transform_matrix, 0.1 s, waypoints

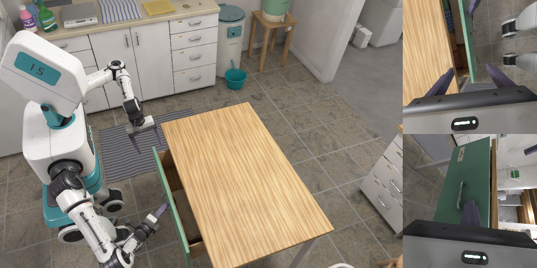R 379 -174 718, 70 65 -31, 41 0 91, 0. L 377 61 904, 17 -14 -97, -98 0 -18, 100. Base. Camera 290 -924 2077, 23 63 -75, 94 -33 1
right matrix: -0.591 0.406 0.698 0.379 0.763 0.001 0.646 -0.174 0.262 0.914 -0.310 0.718; gripper: 0.000
left matrix: -0.025 -0.984 0.175 0.377 -0.991 0.001 -0.137 0.061 0.135 -0.177 -0.975 0.904; gripper: 0.100
base: 0.000 0.000 0.000

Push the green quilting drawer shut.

right matrix: -0.580 0.407 0.706 0.442 0.772 -0.005 0.636 -0.175 0.262 0.913 -0.311 0.718
left matrix: -0.024 -0.984 0.175 0.378 -0.989 -0.002 -0.150 0.061 0.148 -0.176 -0.973 0.902
